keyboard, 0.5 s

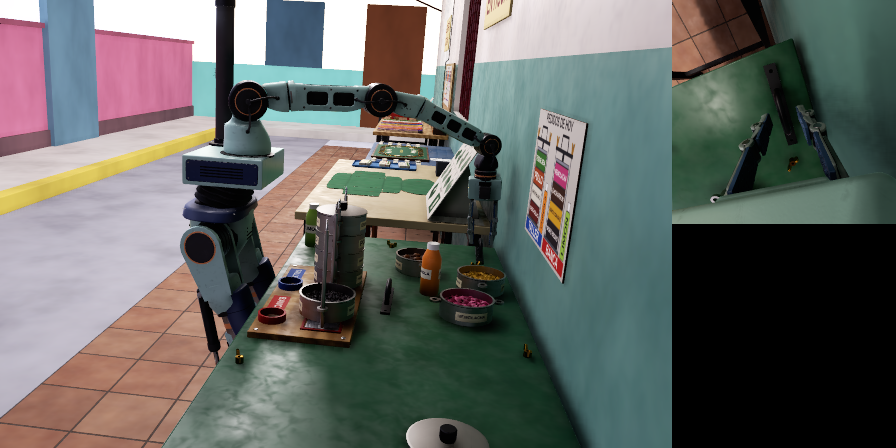R 470 486 1830, 5 100 1, 98 -5 -21, 45. Base. Camera 548, 1 25 97, 100 -5 0

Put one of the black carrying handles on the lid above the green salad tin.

> f8
